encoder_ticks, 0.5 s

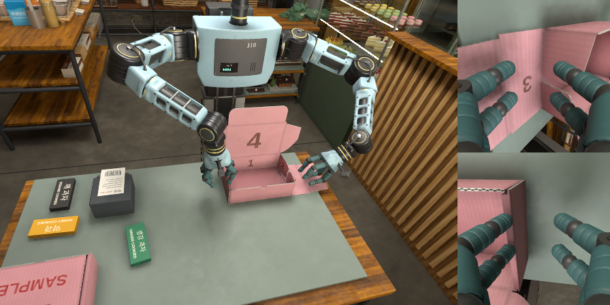R joints 103 39 -118 99 -77 62 -36, 481 -136 100, 0 15 -99, -1 -99 -15, 39, tips 19 -28 132, 19 27 131, -19 28 131, -19 -28 132. L joints 74 60 -102 85 -40 53 -95, 483 197 58, 1 -75 -66, -1 -66 75, 36, tips 18 27 132, 19 -26 131, -19 -26 131, -19 26 131. Torso joints 719. Base. Camera 1073 -291 776, -71 21 -67, 22 97 7
3216,2494,706,3172,1167,2754,1640,39,19,-28,132,19,27,131,-19,28,131,-19,-28,132,2894,2734,891,3014,1598,2651,968,36,18,27,132,19,-26,131,-19,-26,131,-19,26,131,719,0,0,2048

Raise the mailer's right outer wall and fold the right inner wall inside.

3260,2615,790,3160,1398,2872,1730,40,19,-28,131,19,27,131,-19,27,131,-19,-28,131,2971,2803,862,3078,1483,2687,1061,45,18,31,131,19,-31,131,-19,-31,131,-19,31,131,719,0,0,2048
